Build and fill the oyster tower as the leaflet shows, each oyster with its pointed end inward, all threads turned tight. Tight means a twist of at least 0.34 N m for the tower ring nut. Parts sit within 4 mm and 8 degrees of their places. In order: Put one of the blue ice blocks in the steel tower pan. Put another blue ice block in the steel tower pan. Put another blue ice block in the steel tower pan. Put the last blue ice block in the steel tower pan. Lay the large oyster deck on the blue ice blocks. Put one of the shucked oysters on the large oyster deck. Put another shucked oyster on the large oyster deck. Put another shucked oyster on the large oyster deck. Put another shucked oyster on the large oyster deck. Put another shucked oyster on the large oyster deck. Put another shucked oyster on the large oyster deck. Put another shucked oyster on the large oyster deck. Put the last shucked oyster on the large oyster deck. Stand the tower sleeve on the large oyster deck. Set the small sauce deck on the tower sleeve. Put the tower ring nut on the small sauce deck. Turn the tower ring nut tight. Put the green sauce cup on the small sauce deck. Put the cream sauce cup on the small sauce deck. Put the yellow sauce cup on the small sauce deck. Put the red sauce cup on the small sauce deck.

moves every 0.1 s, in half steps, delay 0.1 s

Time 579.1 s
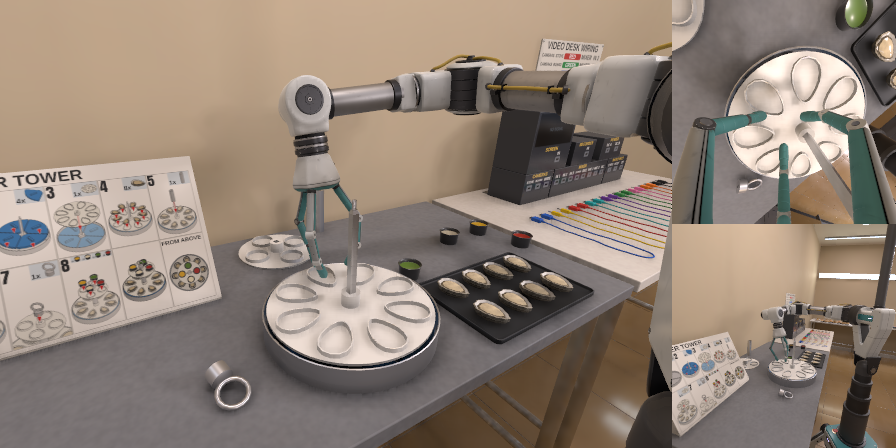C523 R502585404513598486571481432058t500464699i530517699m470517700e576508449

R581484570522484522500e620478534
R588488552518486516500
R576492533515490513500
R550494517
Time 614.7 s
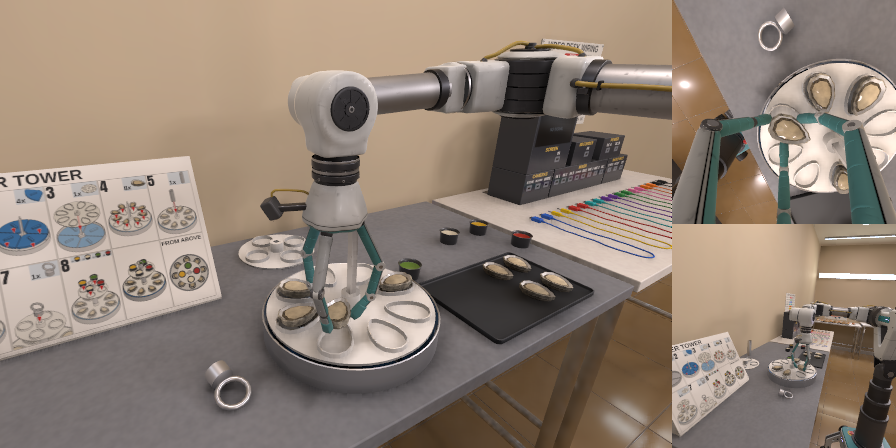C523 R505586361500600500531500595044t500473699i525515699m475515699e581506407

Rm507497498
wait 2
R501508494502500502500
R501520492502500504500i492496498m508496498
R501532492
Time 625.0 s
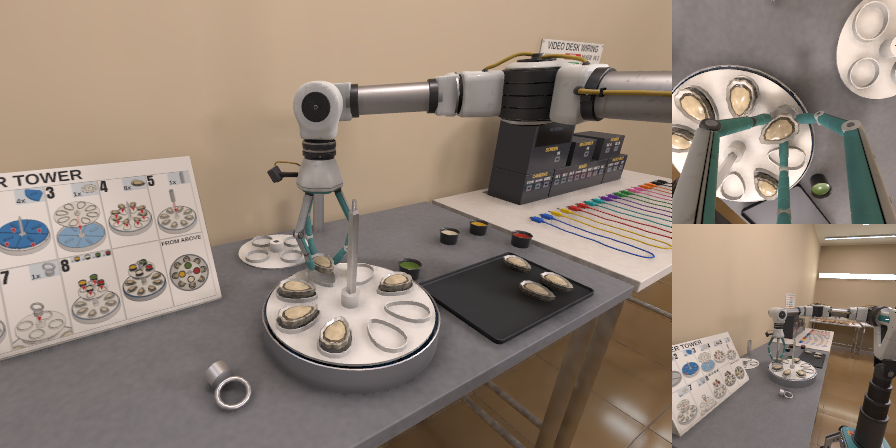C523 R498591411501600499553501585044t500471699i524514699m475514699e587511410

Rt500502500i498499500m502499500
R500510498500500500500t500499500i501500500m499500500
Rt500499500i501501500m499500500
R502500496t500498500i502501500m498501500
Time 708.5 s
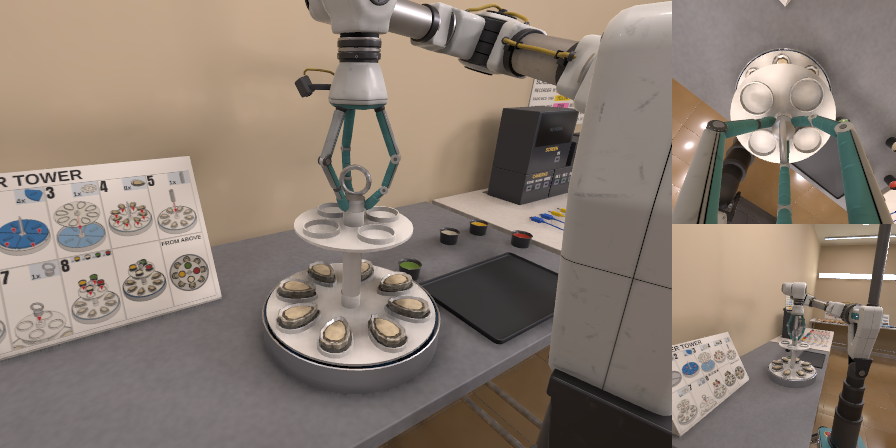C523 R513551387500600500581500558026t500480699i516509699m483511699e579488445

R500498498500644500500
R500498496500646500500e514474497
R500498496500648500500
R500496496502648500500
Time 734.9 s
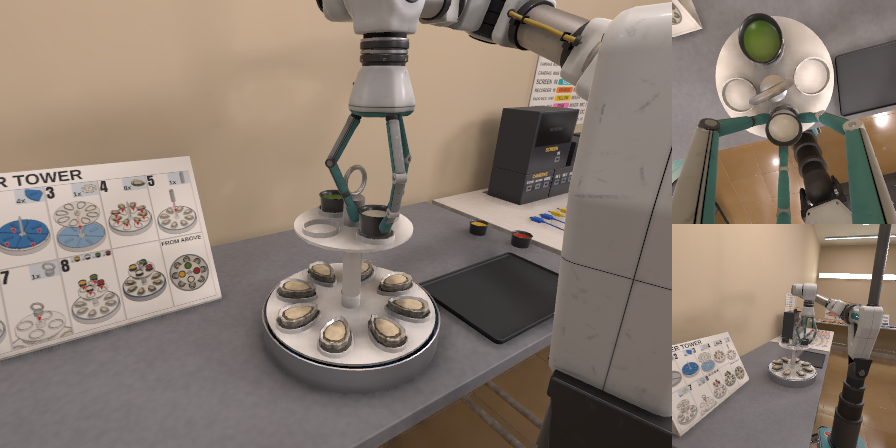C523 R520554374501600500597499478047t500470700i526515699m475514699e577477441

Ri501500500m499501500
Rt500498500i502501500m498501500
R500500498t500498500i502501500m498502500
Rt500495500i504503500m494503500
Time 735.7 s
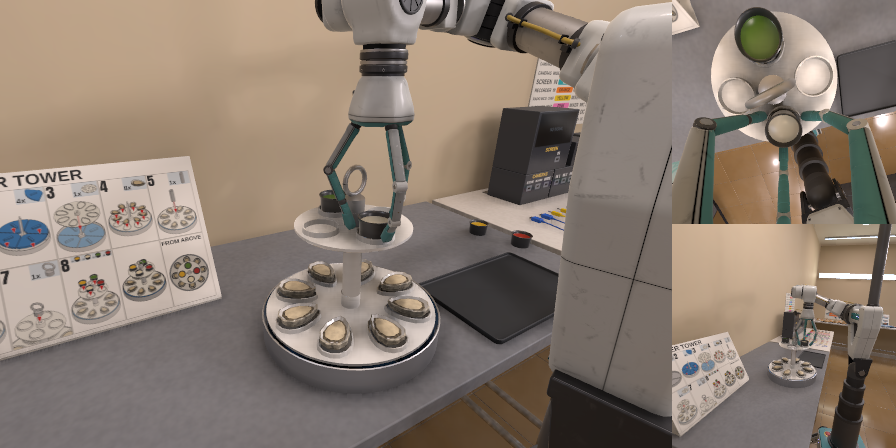C523 R520555374501600500597499477060t500463699i532518700m468518700e577477441

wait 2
R500480496
R500460496t500497500i502501500m497501500
R502438498
R510426499i502501500m498501500
R531428509502498500500i501501500
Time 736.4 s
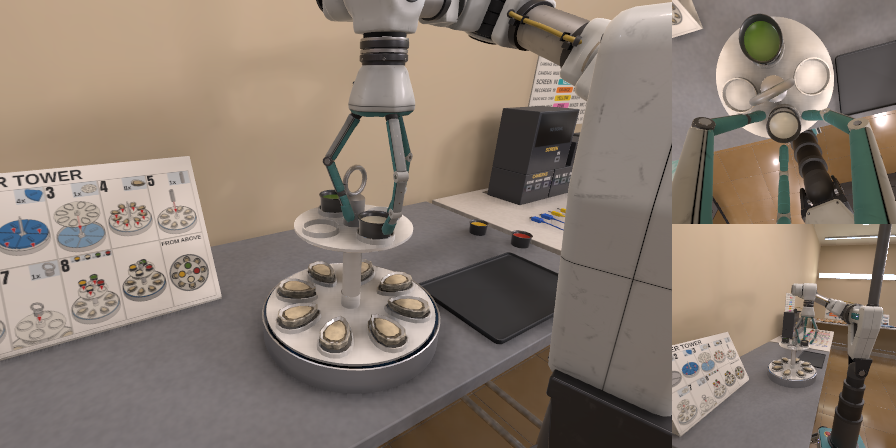C523 R520549374501600500597499477065t500461699i533519700m466519699e578474440

R557440522502496500500
R587460544e619506522
R613480565500494500500e657528526
R625502584500494500500e681552524
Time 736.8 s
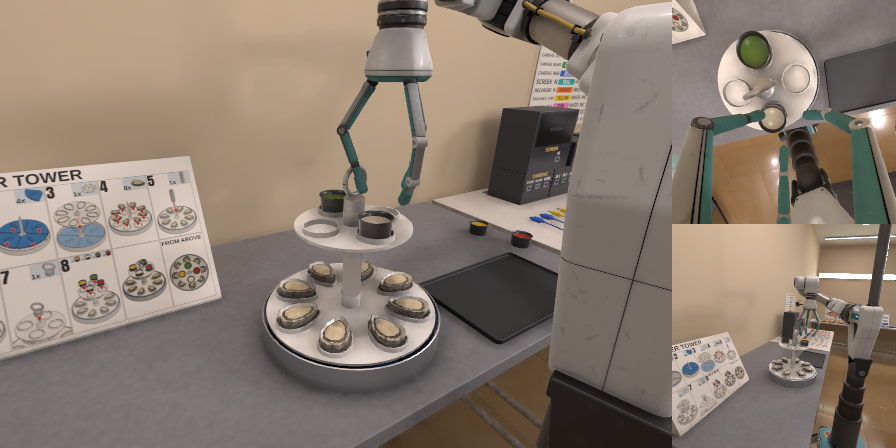C523 R529541378501600500598499479065t500461699i534520700m466519699e593473442

R628518596500492498500e695572517
R623532602500492498500e699586502
R617540607500492498500e697594484
R612546611502492498500e692594467
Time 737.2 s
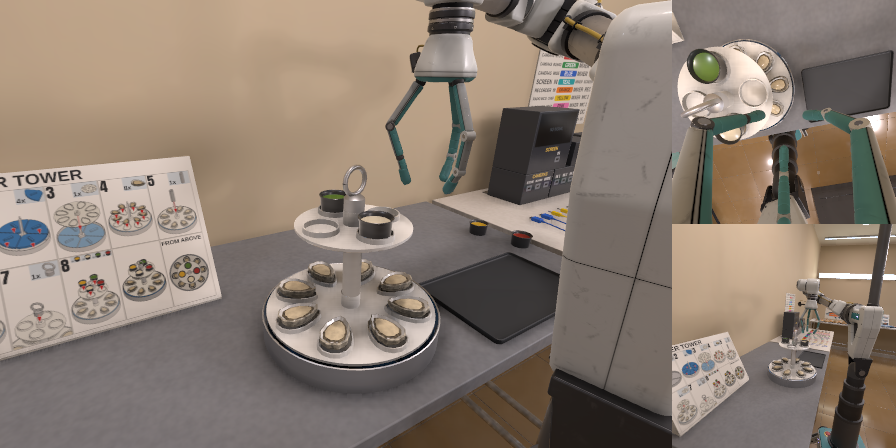C523 R548544394500600499599500483066t500461699i534520700m466519699e622485444

R606552614502492498500e686592451
R600556619502492498500
R597558621502492500500
R593560623502492500500
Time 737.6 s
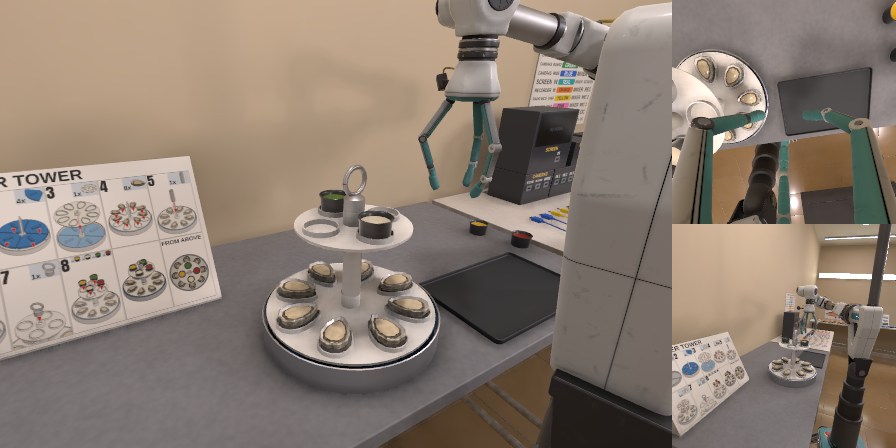C523 R564552412500600499599500487066t500461699i534520700m466519699e649498437

R591562624502492500500
R587564626502492500500
R583566628502492500500
R581568631502492500500
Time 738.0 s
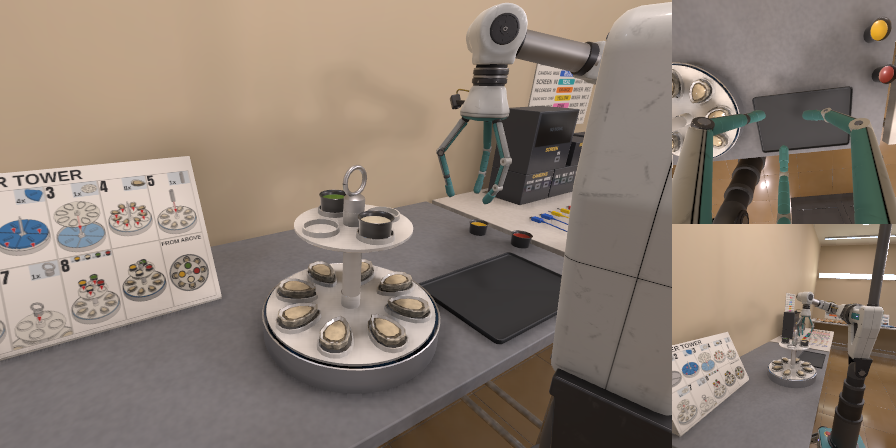C523 R577562432500600499600500491066t500461699i534520700m466519699e665507426

R579568631504492500500
R577570631504492500500
R575570631504492500500
R572570634502492500500e509510487
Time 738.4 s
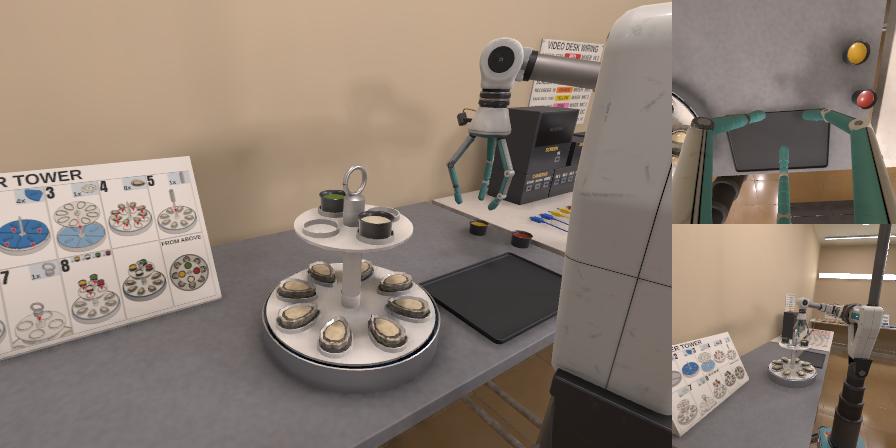C523 R589572453500600499600500496066t500461699i534520700m466519699e671509420

R570572634502492500500e500508498
R568572634502492500500
R566570632504492500500
R563568626504494500500
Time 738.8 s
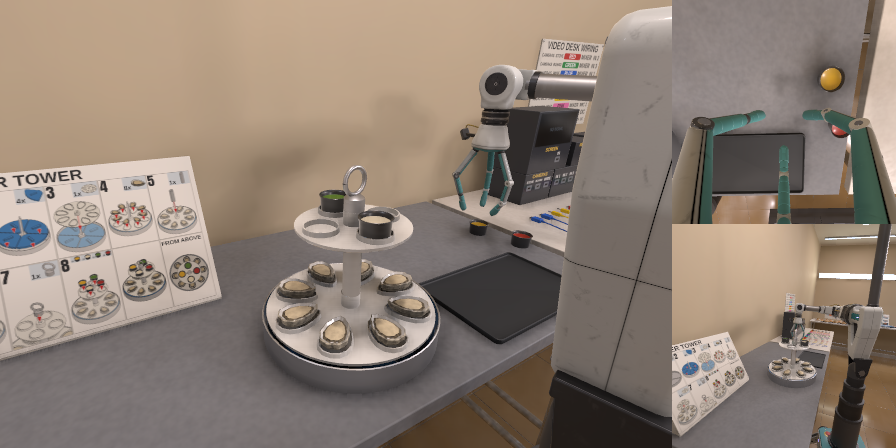C523 R599584474500600499600500500066t500461699i534520700m466519699e670510421

R558564617504494500500
R546552596
R533536571
R520520542
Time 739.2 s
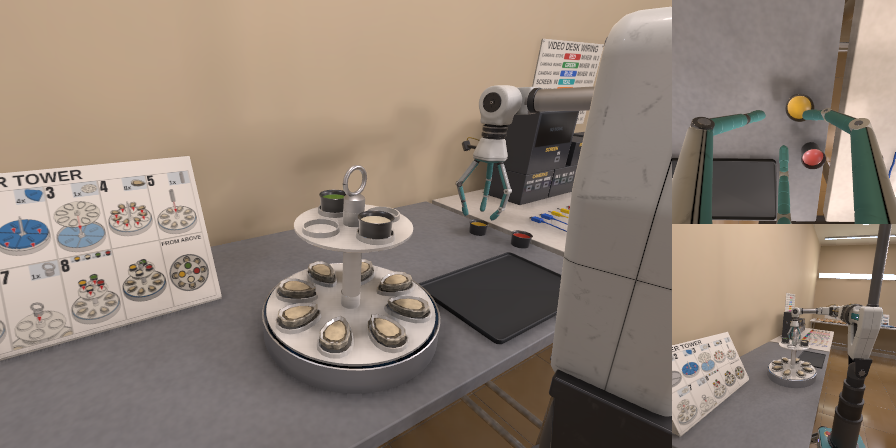C523 R608594492500600499600500503066t500461699i534520700m466519699e666510425

R510510523
R505502508502498500500
R502500502
hold
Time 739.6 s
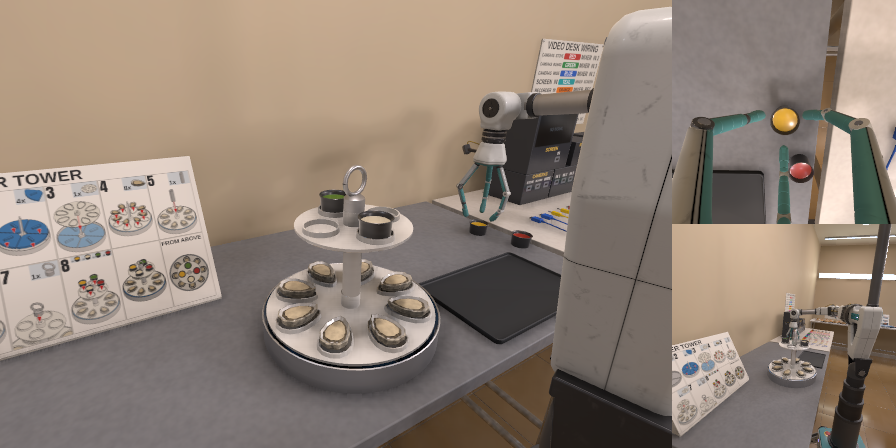C523 R610596496500600500600500503066t500461699i534520700m466519699e665510426

hold
hold
R502508496
R503522494500502500500
R503536494
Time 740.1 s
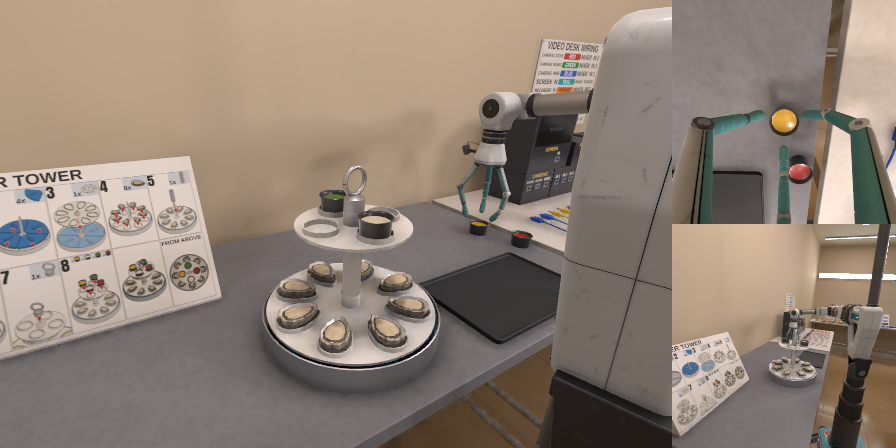C523 R610597496500600500600500504066t500461699i534520700m466519699e665510426

R502544496
R500540496500500500500
R500534496
R500520496
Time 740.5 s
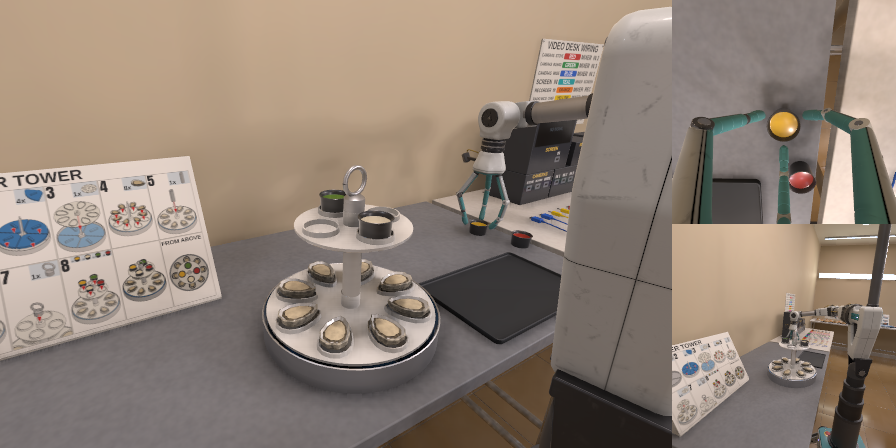C523 R610604496500600500600500503066t500461699i534520700m466519699e664510427

hold
hold
Rt500503500i498498500m502499500
R500498498t500508500i493496500m507496500
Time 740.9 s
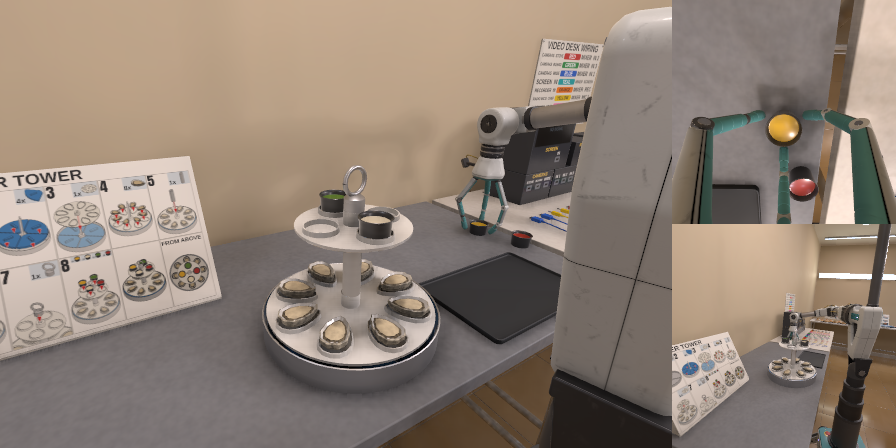C523 R610606496500600500600500503065t500461699i534520700m466519699e664511427

Rt500512500i490494500m510494500
Rt500504499i494497499m506497499
Rt500501500i499500500m501500500
Rt500503499i496498499m504498499
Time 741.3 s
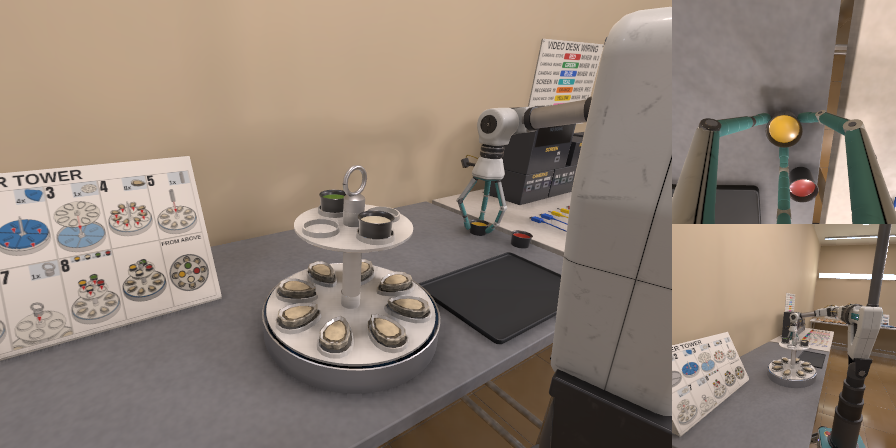C523 R610606496500600500600500503049t500469699i527515699m473515699e664511427

R500492496t500507499i492495498m508496498
R498478496
R495456494
R480432486m507496499
R461414474
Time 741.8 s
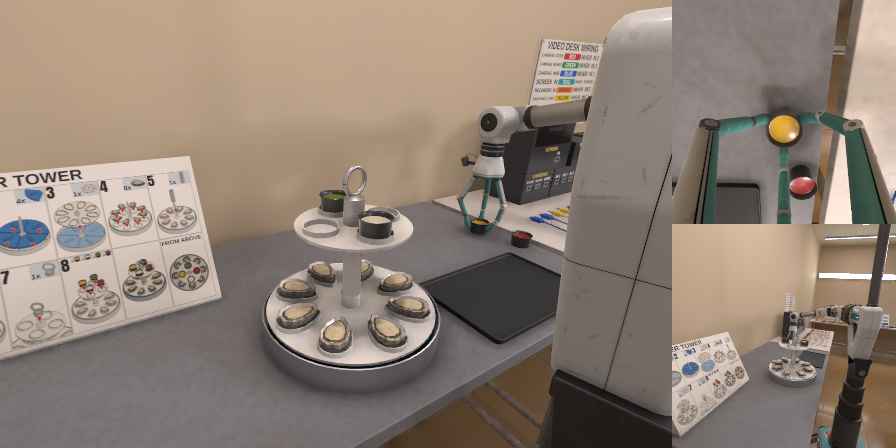C523 R610603496500600500600500503046t500471699i526515699m475515699e664510426

R436408458
R416408448
R403414437
R395418432
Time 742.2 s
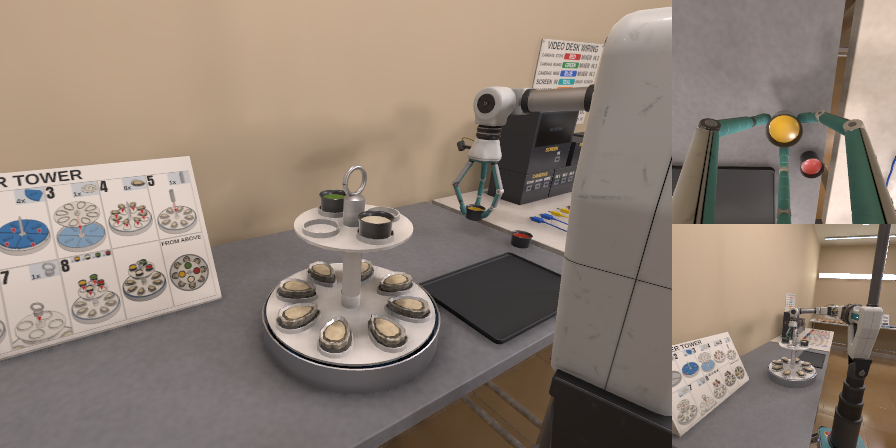C523 R601590490500600500600500503046t500471699i526515699m475515699e663509427

R390424429
R390428427
R388432425
R388434423e449482537
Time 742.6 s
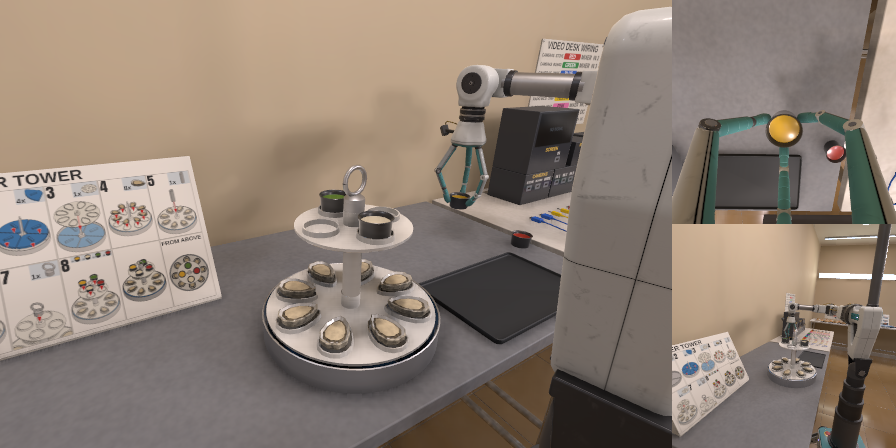C523 R584578480500600500600500503046t500471699i526515699m475515699e658508431

R386438421e442480540
R387440419e440476540
R387442419i492497498
R389442417
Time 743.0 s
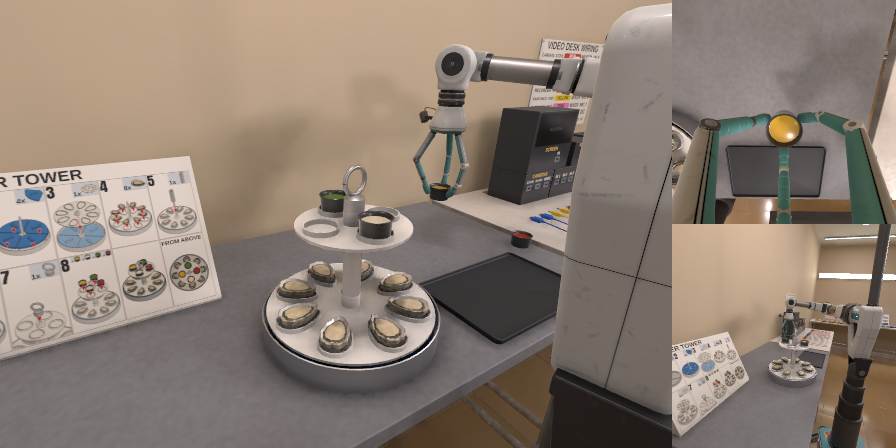C523 R567569468500600500600500503046t500471699i526515699m475515699e648504438

R389442415
R389444413
R391446412
R391448412
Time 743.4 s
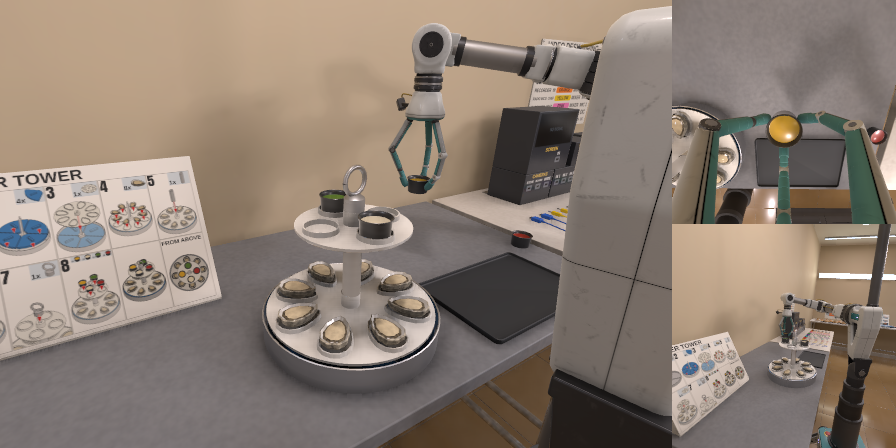C523 R550561456500600500600500503046t500471699i525515699m474515700e634500443

R392448408e400462524
R392448408
R394450404
R396450404i493496499m508496498
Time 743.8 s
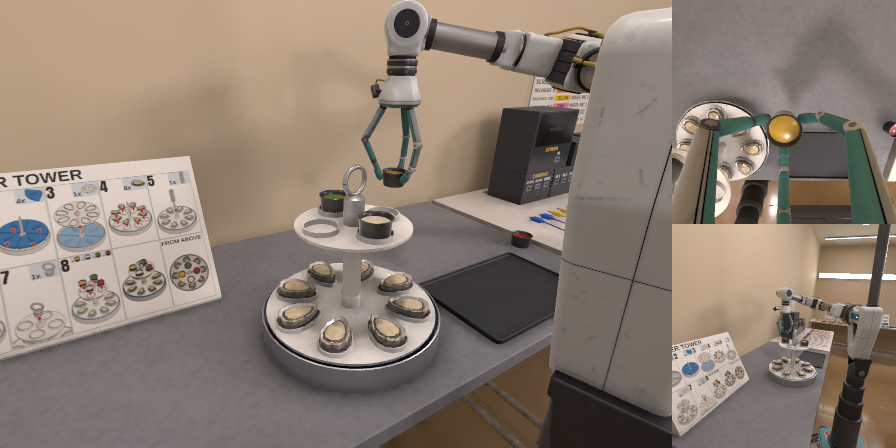C523 R533554442500600500600500503046t500471699i525515699m474515700e618494447

R398452402
R399452400
R401452395
R405454393e386464487
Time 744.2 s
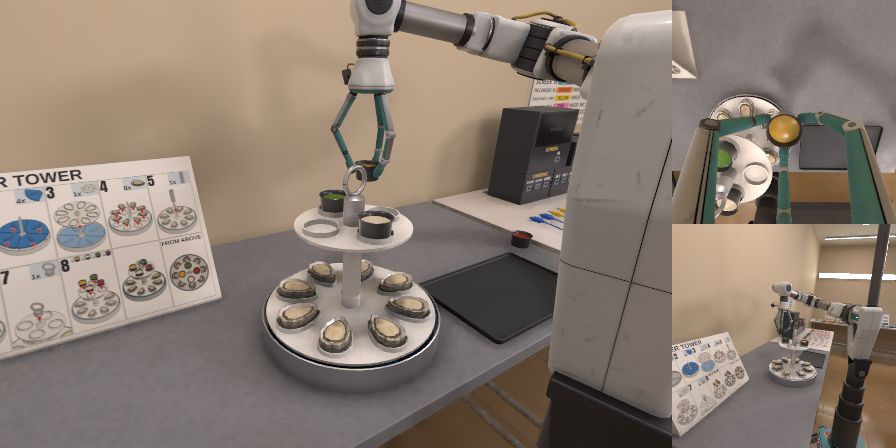C523 R517547427500600500600500503046t500471699i526515699m474515699e599489447

R408456387e390460481
R414456384
R421460377
R429464372
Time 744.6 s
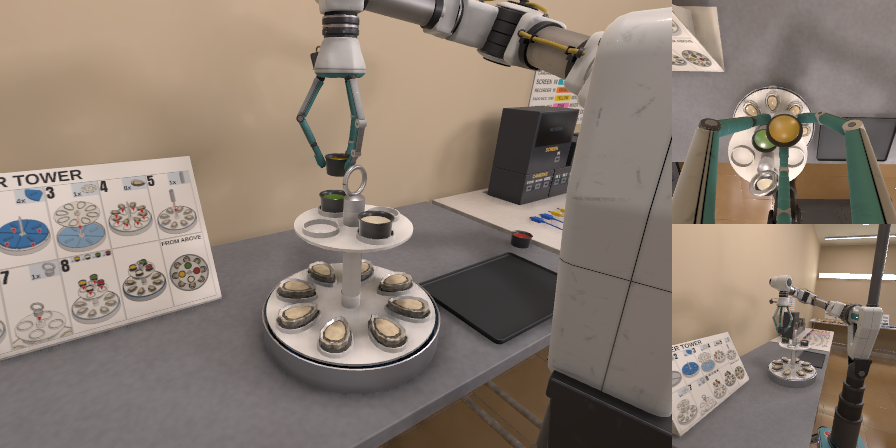C523 R503540411500600500600500503046t500471699i526515699m474515699e581483444

R447474369
R467484369
R494502380
R516520398
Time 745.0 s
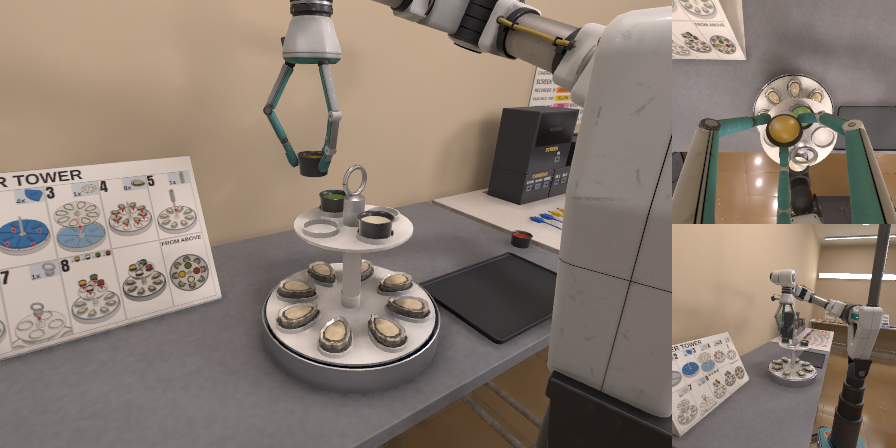C523 R495536391500600500600500503046t500471699i526515699m474515699e567478438

R525534429
R524540455
R518532476e507508505
R509520487e504506504
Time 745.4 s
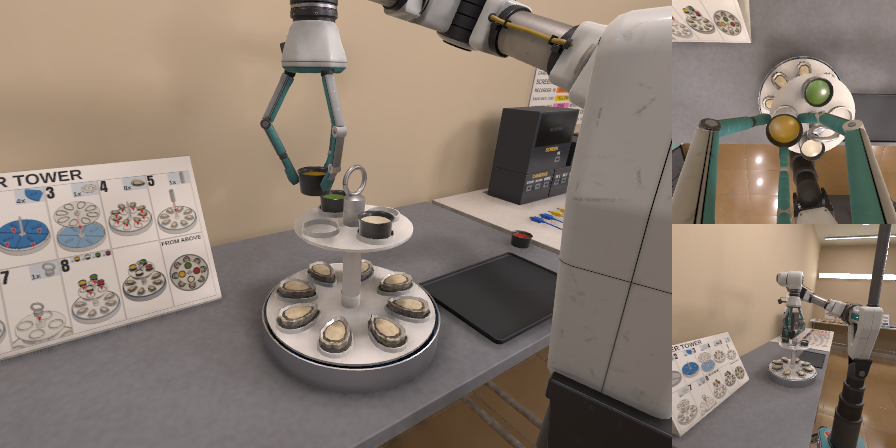C523 R498541380500600500600500503046t500471699i526515699m474515699e565480438

hold
R502502496
hold
Ri493495498m508497498
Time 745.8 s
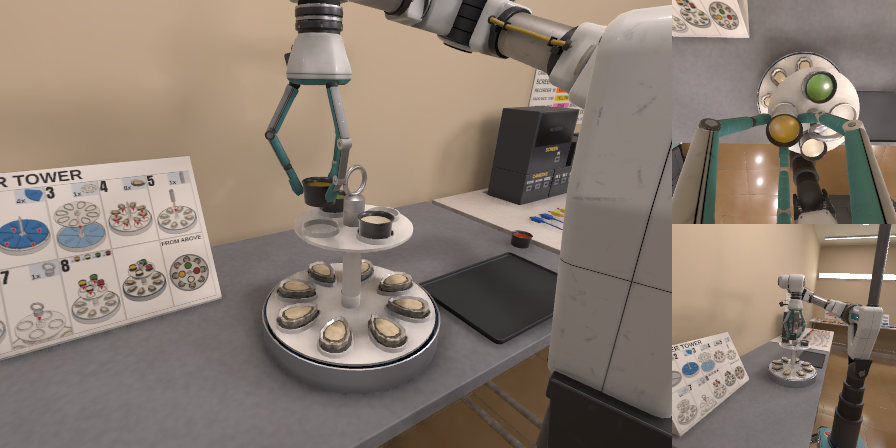C523 R499543379500600500600500503046t500471699i526515700m474515699e565480438

hold
hold
R502512496500500498500
R504528496
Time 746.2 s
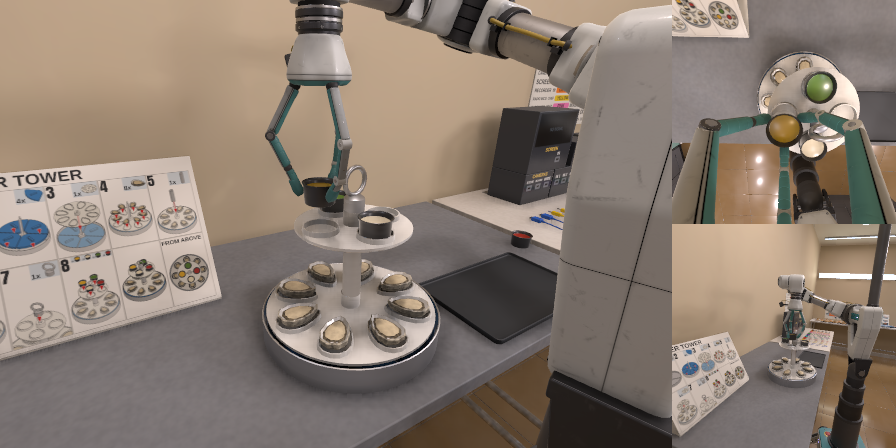C523 R499543380500600500600500503046t500471699i526515699m475515699e565480438

R504546496
R502554496
R500552498
R500542498t500503500i494497499m505497499
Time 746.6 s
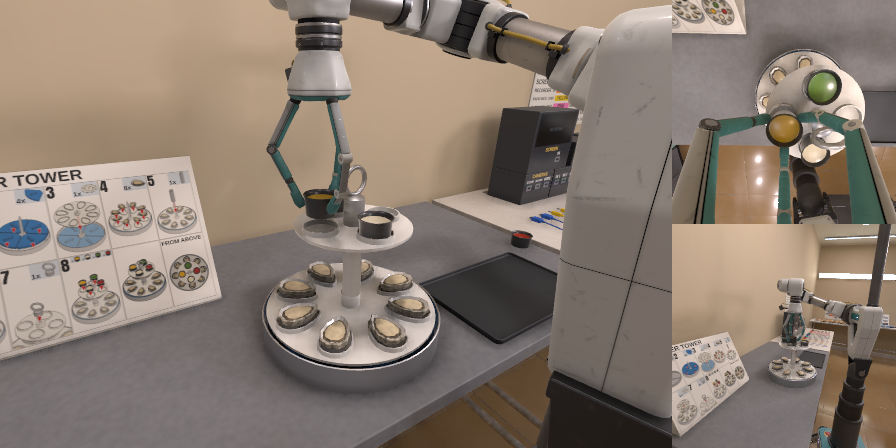C523 R500550379501600499600499503046t500471699i526515699m475515699e565484439

R500528496t500501500i498499500m502499500
Rt500499500i501500500m499500500
Ri501501500m499501500
Rt500498500i502501500m498501500
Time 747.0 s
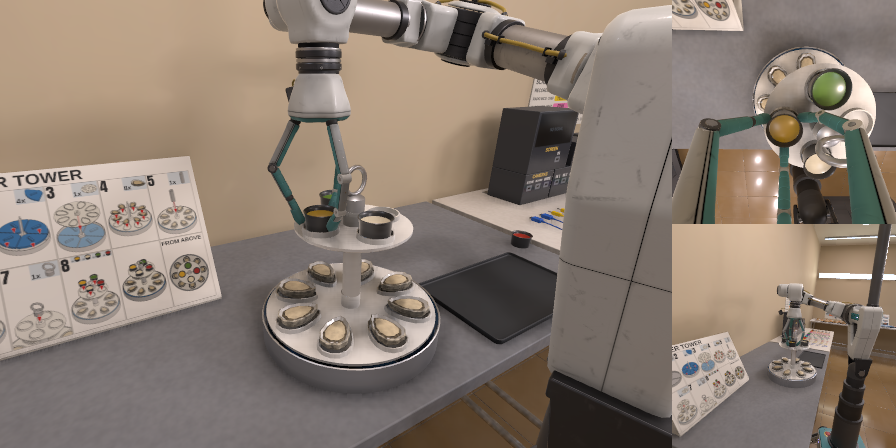C523 R500555379501600499600499503048t500470699i527515700m474515700e564486439

R500500498t500497500i502501500m498502500
Rt500495500i504503500m495503500
hold
Rt500497500
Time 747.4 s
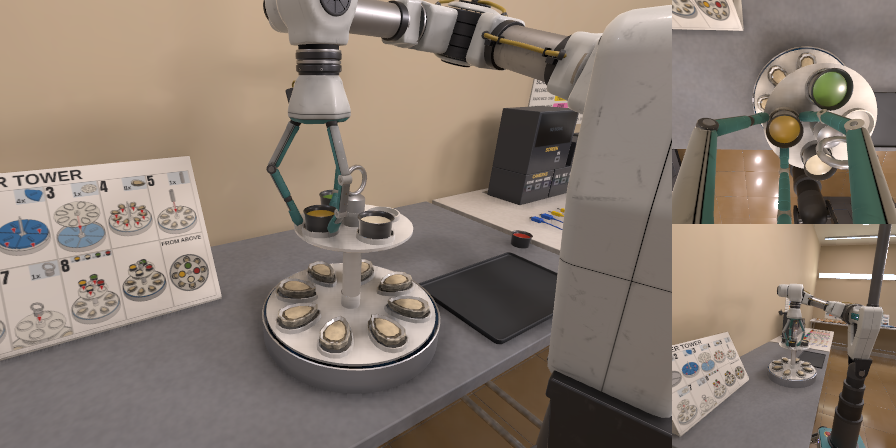C523 R500555379501600499600499503057t500466699i530517700m470518700e564486439

hold
Rm499500500
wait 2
R500478496
R500456496t500497500i503501500m498501500
R500424498
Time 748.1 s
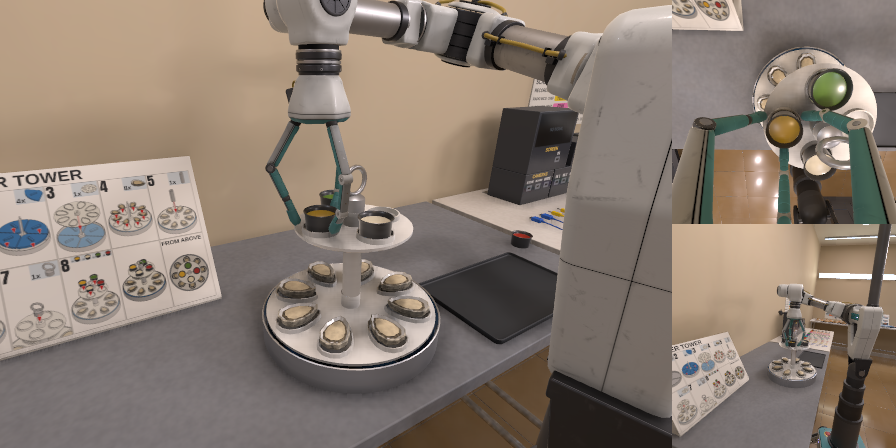C523 R500554380501600499600499503060t500464699i532518700m468519700e564485439

R504404502i502501500m498501500
R519398512
R541402526
R573418549e591474521
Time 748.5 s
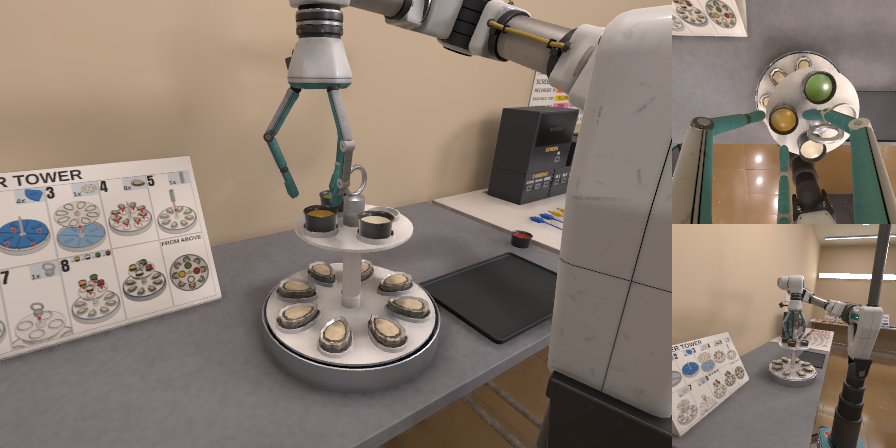C523 R501541381501600499600499503065t500461699i534519700m466520699e568479438

R603434570e626488532
R625454584e650506535
R638472593e666524534
R640490594e672540527
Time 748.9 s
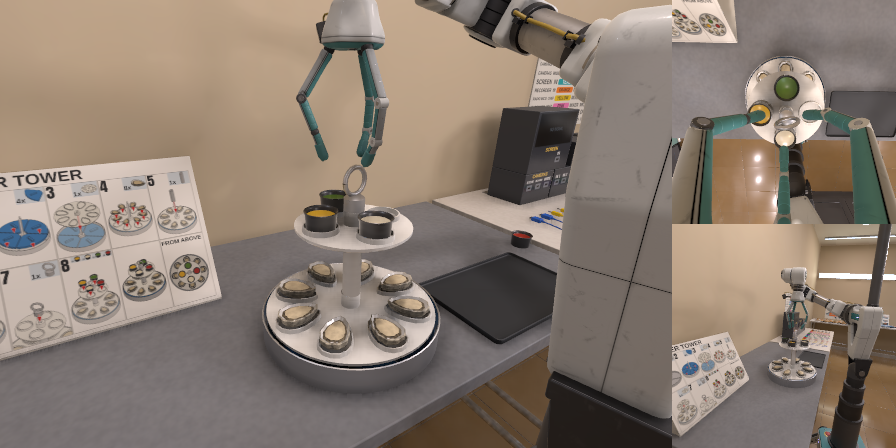C523 R516531392500600499600500503065t500461699i534519700m466520699e589478444

R642502596e677550516
R642514594e681556504
R642524594
R640534593
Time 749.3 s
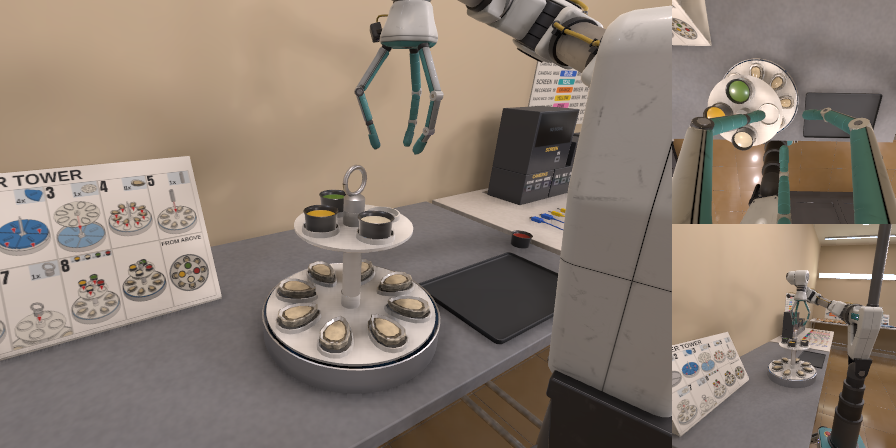C523 R537531407500600499600500503065t500461699i534519700m466520699e616486446

R638540593
R636548591
R636552589
R633558587
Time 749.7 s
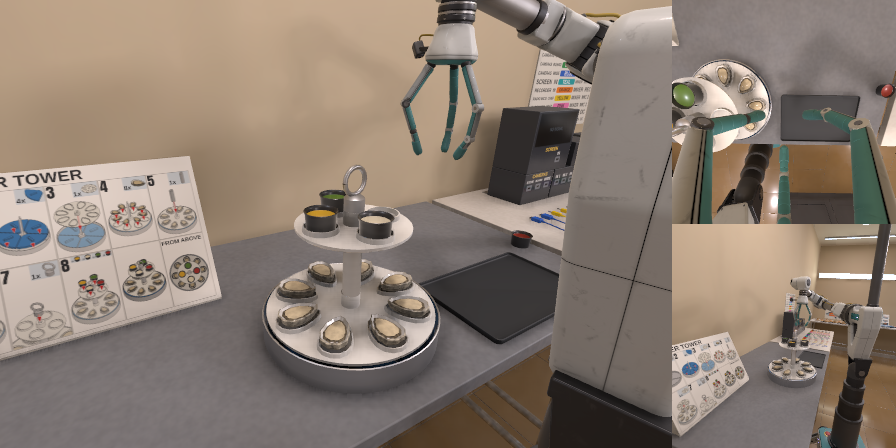C523 R558538422500600499600500503065t500461699i534519700m466520699e642497440

R633564587
R631570587
R629576586
R627580584502500500500
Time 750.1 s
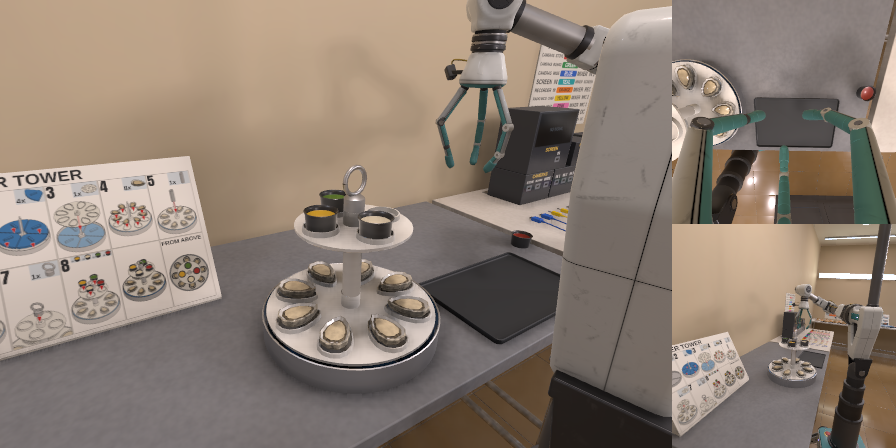C523 R578548437500600499600500503065t500461699i534519700m466520699e663505427

R625584584
R623590582
R621594580
R618598579
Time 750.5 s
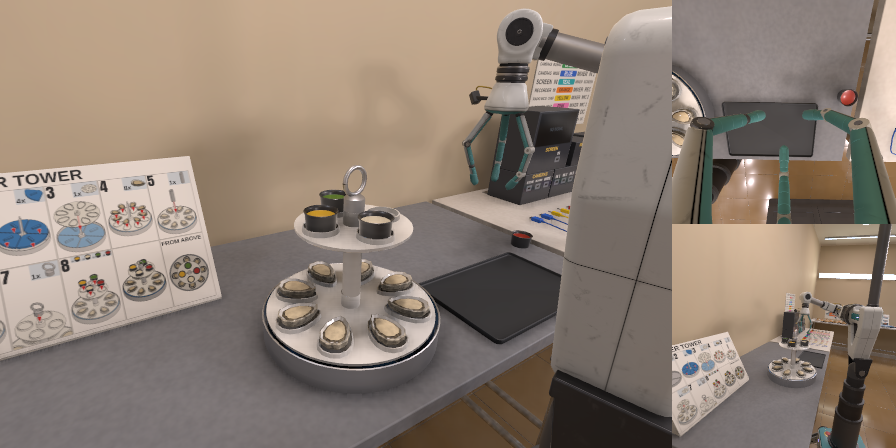C523 R597562450500600499600500503065t500461699i534519700m466520699e677509413

R616600577
R614604575
R612608573
R605606570
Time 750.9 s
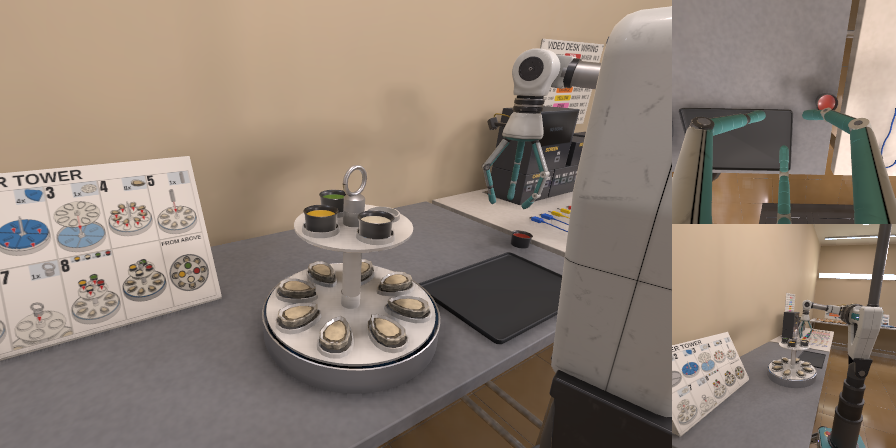C523 R615578463500600499600500504065t500461699i534519700m466520699e683509405

R599600564
R580582552
R560562538
R536538522
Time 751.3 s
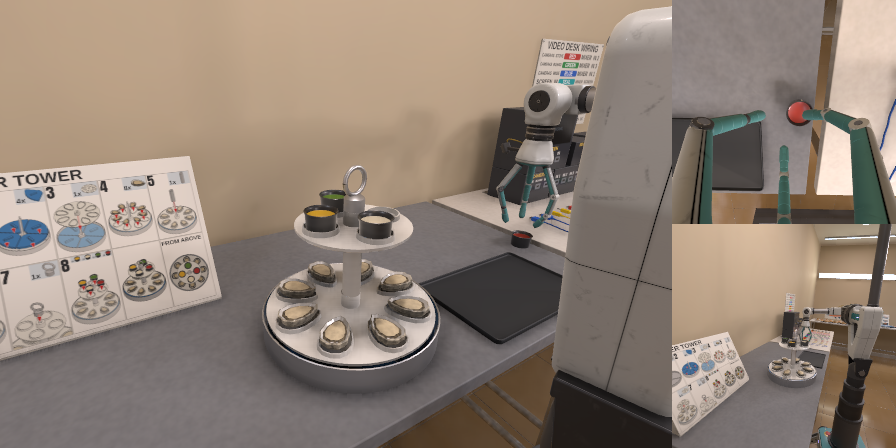C523 R629593473500600499600500503065t500461699i534519700m466520699e684508404

R519518510
hold
R502500500
hold
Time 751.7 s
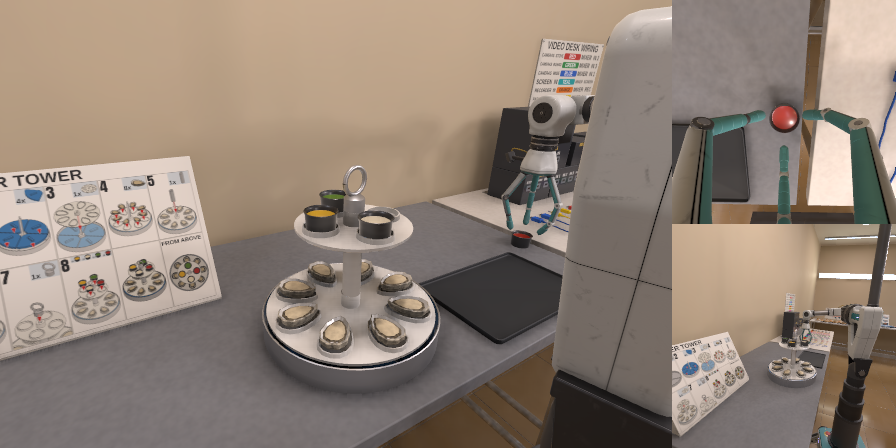C523 R633597475500600500600500503065t500461699i534519700m466520699e684508404

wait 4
R498496496
hold
hold
hold
R498508500
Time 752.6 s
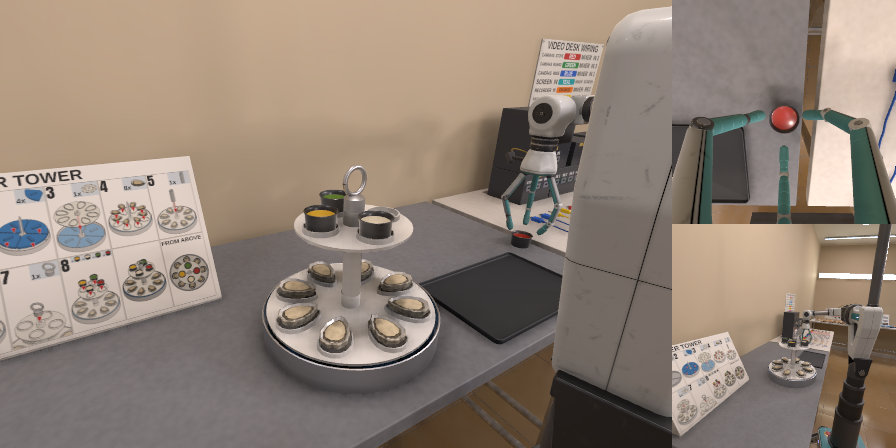C523 R633597475500600500600500503065t500461699i534519700m466520699e684508404

R496520502
R496534502
R496540500500500502500
R498540498
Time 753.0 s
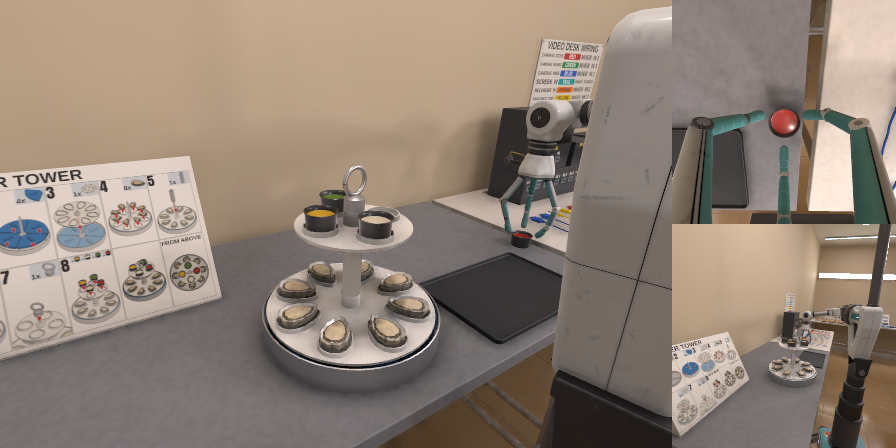C523 R632601476500600500600500504065t500461699i534519700m466520699e683508405

R500532498
hold
R500510498
hold
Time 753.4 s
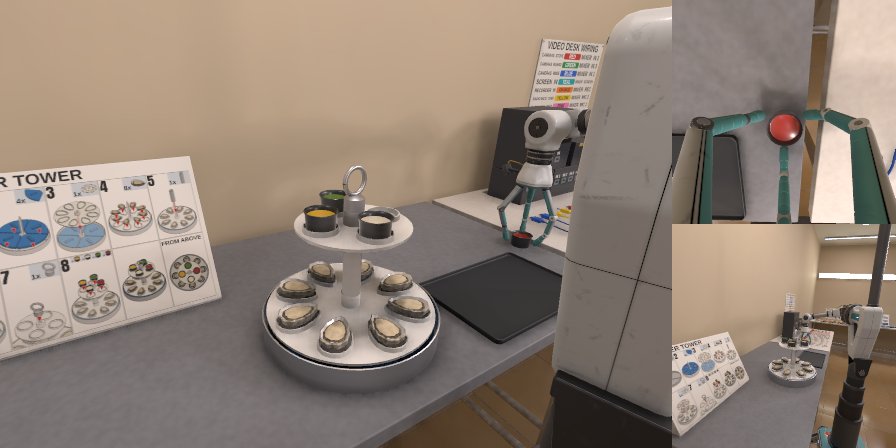C523 R632605476500600500600500503065t500461699i534519700m466520699e682508406

Rt500502500i497499500m502498500
Rt500508500i492496500m507496500
R500496496t500511500i490494500m510494500
Rt500503500i496497499m504498499
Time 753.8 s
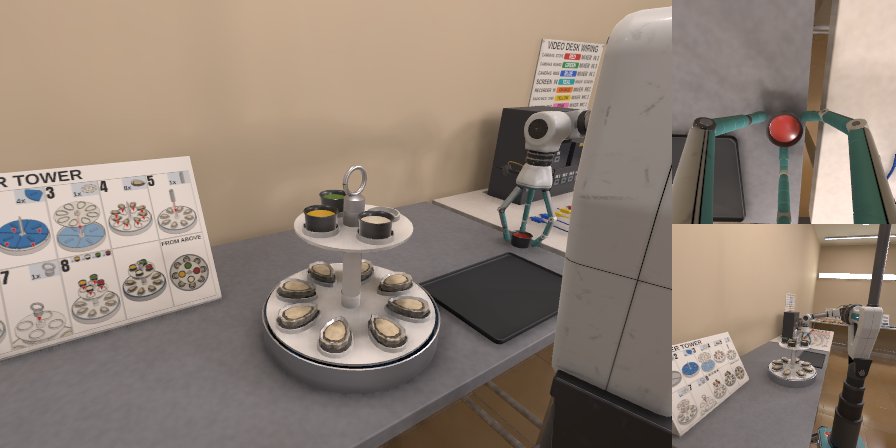C523 R632606476499600500600501503051t500468699i527516700m472516700e682508406

Rt500504499i493496498m507496498
Rt500504499
R500494498t500506499i492496499m507496499
R500480498
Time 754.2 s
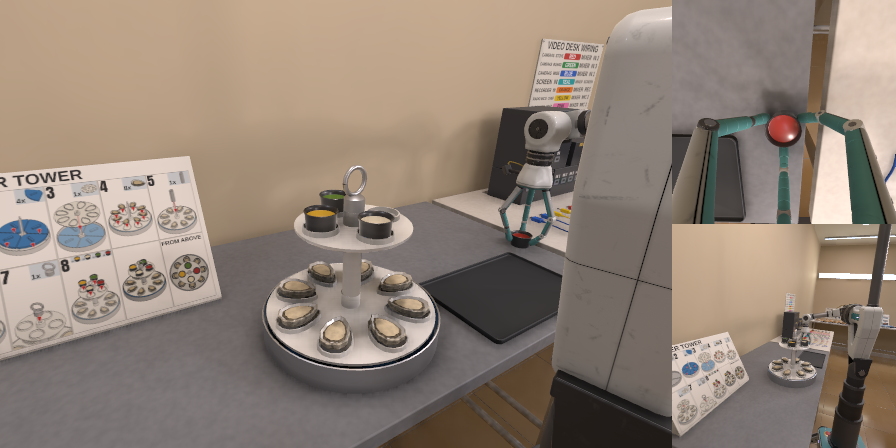C523 R632606476499600500600501503047t500470699i525515699m474515699e682508406

R495462494m507496499
R482440486
R467424473e507502489
R448410459e505502491
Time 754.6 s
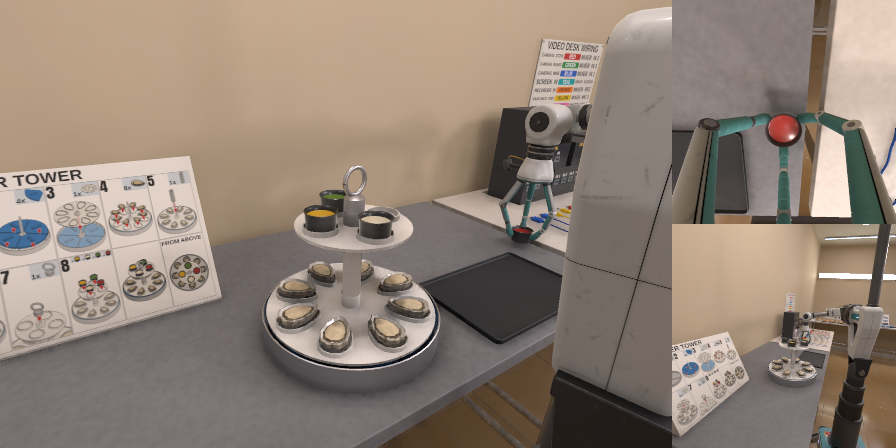C523 R630599475499600500600501503046t500470699i525515700m474515699e683508404

R432402446e504506496
R421400438
R415400434
R413404430
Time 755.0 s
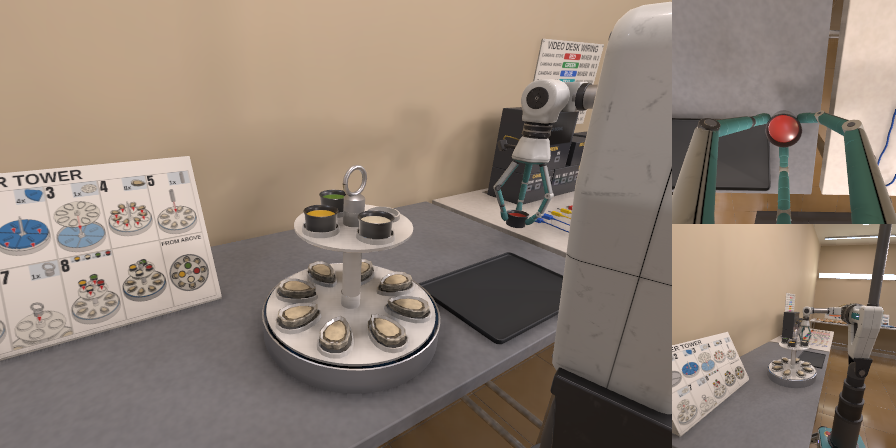C523 R619584467499600500600501503046t500470699i525515700m474515699e684508404

R410406429
R408408427
R406410425e468502543
R404414425
